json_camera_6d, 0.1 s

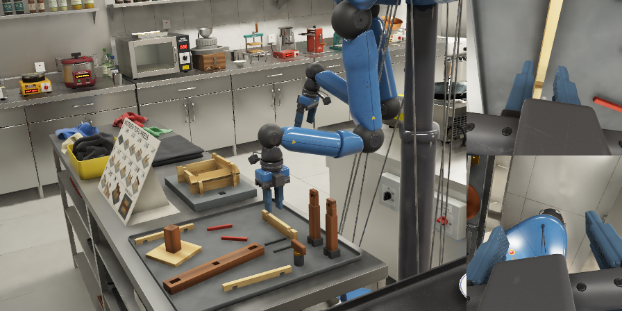R 295 -136 2154, -14 88 45, 59 -29 75, 94. L 124 154 1582, 7 95 32, -89 20 -40, 27. Base. Camera 719, -7 -95 -31
{"right": {"position": [0.295, -0.136, 2.154], "rotation": [-0.793, -0.368, 0.485, 0.593, -0.289, 0.751], "gripper": 0.094}, "left": {"position": [0.124, 0.154, 1.582], "rotation": [0.442, 0.257, -0.859, -0.895, 0.199, -0.400], "gripper": 0.027}, "base": [0.000, 0.000, 0.000]}

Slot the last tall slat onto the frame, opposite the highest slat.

{"right": {"position": [0.295, -0.136, 2.154], "rotation": [-0.793, -0.368, 0.485, 0.593, -0.289, 0.751], "gripper": 0.094}, "left": {"position": [0.124, 0.155, 1.582], "rotation": [0.440, 0.248, -0.863, -0.895, 0.198, -0.399], "gripper": 0.027}, "base": [0.000, 0.000, 0.000]}
